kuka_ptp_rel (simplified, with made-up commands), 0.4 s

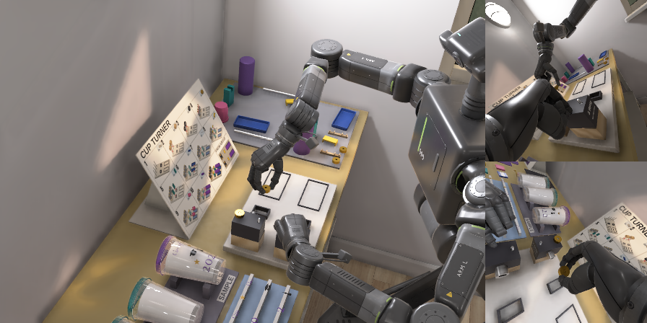R joints 88 42 -92 114 56 -61 66, 473 -73 949, -4 14 -99, 95 31 0, 16, tips 14 32 124, 24 62 125, 6 64 125, -10 43 55, -22 42 50. L joints 54 52 -65 100 132 -47 -73, 416 83 920, 1 -54 -84, -4 84 -54, 0, tips 21 -44 80, 18 -45 123, 6 -43 75, -10 -40 67, -22 -39 60. Torso joints 297. Base. Camera 669 1136 2029, -8 -77 -63, -100 6 6

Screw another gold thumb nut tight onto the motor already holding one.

R: PTP_REL {A1 1.27, A2 -10.30, A3 0.90, A4 -12.24, A5 12.38, A6 5.61, A7 -20.41}
R: GRIP(0.6)
R: SET_thumb({thumb_x 1.7, thumb_y 2.4, thumb_z -1.9})
R: SET_index({index_x -0.3, index_y -2.6, index_z -1.0})
R: SET_middle({middle_x -0.5, middle_y -1.3, middle_z -1.3})
